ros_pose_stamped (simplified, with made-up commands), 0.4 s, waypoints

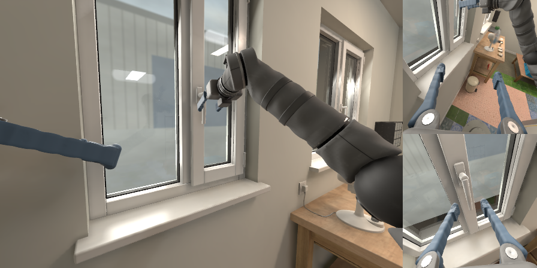R 744 52 1536, 89 37 -28, 39 -92 0, 56. L 358 219 1438, 77 -51 -38, -54 -84 3, 124. Camera 111 10 1492, 99 11 -9, 11 -99 0
right_pose: {position: {x: 0.7445, y: 0.0524, z: 1.5357}, orientation: {x: -0.783, y: -0.159, z: -0.590, w: 0.118}}
right_gripper: {position: 0.0563}
left_pose: {position: {x: 0.3576, y: 0.2191, z: 1.4382}, orientation: {x: 0.798, y: -0.226, z: 0.532, w: 0.167}}
left_gripper: {position: 0.1240}

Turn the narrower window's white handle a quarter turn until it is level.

right_pose: {position: {x: 0.8014, y: 0.0784, z: 1.5079}, orientation: {x: -0.782, y: -0.158, z: -0.591, w: 0.118}}
left_pose: {position: {x: 0.3576, y: 0.2192, z: 1.4382}, orientation: {x: 0.798, y: -0.226, z: 0.532, w: 0.167}}
